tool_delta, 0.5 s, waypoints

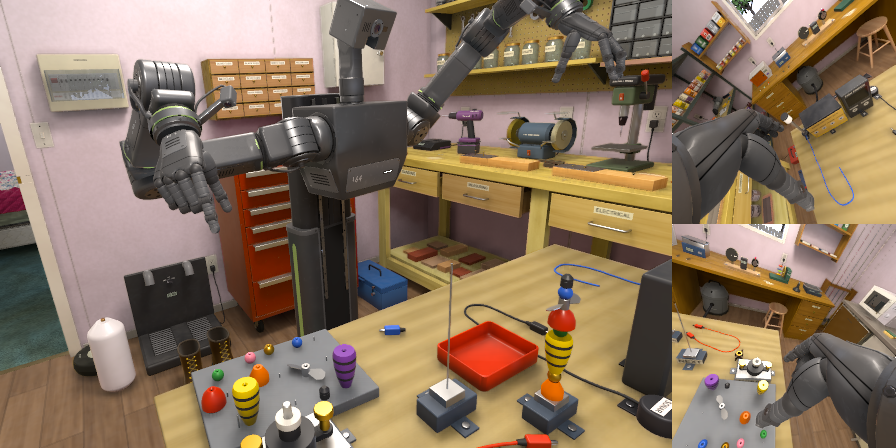R -159 140 500, 34 94 3, 7 0 -100, 51, tips 13 -5 104, 13 80 106, 5 37 63, -8 34 55, -18 33 50. L 473 -7 817, 0 100 0, -66 0 75, 81, tips 13 10 103, 18 -89 104, 3 -90 105, -11 -90 102, -24 -88 86. Base. Camera 419, -2 31 95, 100 5 0

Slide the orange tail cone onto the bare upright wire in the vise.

R467500596500500500477t500522500i500482499m500500498r500500500l500500500 L500500500500500500500 B500500500
